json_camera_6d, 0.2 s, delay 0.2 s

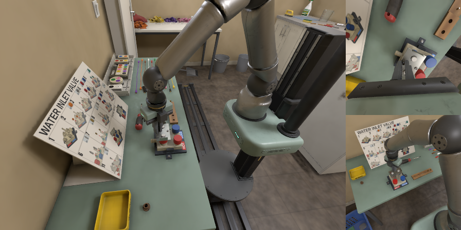R -60 58 633, -3 75 67, 80 -39 47, 7. Base. Camera 1379, 3 -74 -67
{"arm": {"position": [-0.060, 0.058, 0.633], "rotation": [-0.604, -0.544, 0.583, 0.797, -0.385, 0.466], "gripper": 0.007}, "base": [0.000, 0.000, 0.000]}

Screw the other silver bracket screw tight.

{"arm": {"position": [-0.060, 0.058, 0.633], "rotation": [0.253, -0.644, 0.722, 0.967, 0.192, -0.167], "gripper": 0.000}, "base": [0.000, 0.000, 0.000]}
